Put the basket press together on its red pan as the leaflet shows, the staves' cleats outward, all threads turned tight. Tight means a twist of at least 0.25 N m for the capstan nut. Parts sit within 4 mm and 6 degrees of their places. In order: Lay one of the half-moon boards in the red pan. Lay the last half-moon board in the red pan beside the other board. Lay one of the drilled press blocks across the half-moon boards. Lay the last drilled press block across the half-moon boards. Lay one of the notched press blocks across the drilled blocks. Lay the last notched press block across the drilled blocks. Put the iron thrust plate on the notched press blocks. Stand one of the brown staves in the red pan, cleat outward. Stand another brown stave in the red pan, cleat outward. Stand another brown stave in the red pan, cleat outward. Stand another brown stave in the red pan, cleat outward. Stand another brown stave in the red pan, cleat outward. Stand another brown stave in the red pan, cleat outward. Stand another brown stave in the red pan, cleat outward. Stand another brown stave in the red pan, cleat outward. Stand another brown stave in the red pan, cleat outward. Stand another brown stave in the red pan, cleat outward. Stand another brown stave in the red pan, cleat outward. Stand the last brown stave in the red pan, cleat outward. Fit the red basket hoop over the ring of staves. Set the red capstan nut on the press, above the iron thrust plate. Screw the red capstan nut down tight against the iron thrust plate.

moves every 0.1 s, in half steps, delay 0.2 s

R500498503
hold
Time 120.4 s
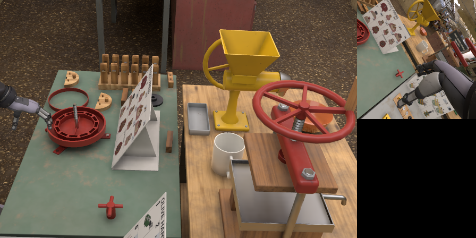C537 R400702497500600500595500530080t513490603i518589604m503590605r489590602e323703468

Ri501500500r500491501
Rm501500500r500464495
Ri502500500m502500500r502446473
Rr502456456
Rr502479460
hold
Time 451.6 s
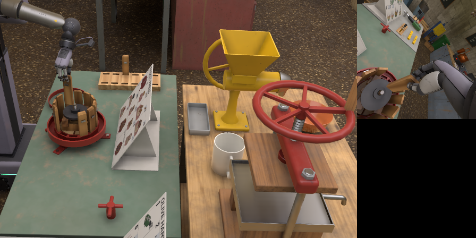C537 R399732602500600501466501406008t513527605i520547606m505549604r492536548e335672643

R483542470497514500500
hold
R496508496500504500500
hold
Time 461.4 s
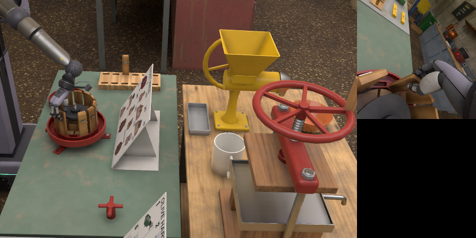C537 R394767594499600497440497420010t512526605i520547606m505550604r492536548e349687645

Rt500496500i500505500m500505500
Ri500509500r500499503
Ri500507500m500503501r500499504
Rt501500500m500502501r500499505
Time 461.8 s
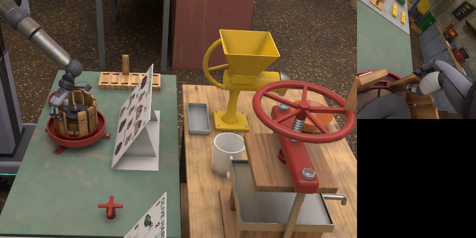C537 R394767593499600497440497420018t512522605i520552606m505554604r492536549e349687645

Rr500499504
Rr500499503
hold
Rr500500501
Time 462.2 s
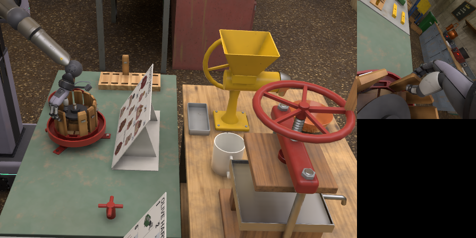C537 R394767593499600497440497420022t513522605i520557606m505556605r492534554e349687645

Rr500500501
hold
hold
R499456501e482484492
R498412504e467464487
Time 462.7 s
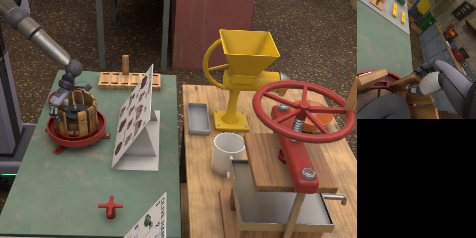C537 R394767593499600497440497420022t513522605i520557606m505556605r492534555e349687645

R500368508
R502350520
R512366549
R523400582e487450512
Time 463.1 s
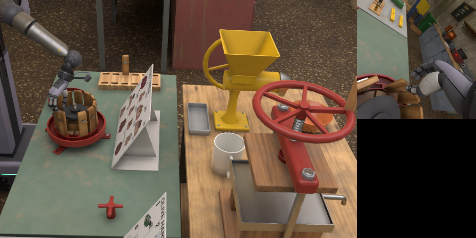C537 R394750594500600497440497420022t513522605i520557606m505556605r492534555e343679644

R537450618500498500500
R546490642500496500500
R552514658499490499500
R553522665500486497500m500501500e548478540
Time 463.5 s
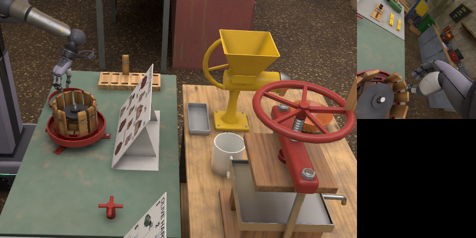C537 R399738607500600497441497419022t513522605i520557606m505556605r492534555e342673645

R555518667499478496500e549480545
R555514667499474493500e552482550
R555510667499470493500e554482559
R555508667500468492500t500499500i500501500e557484565
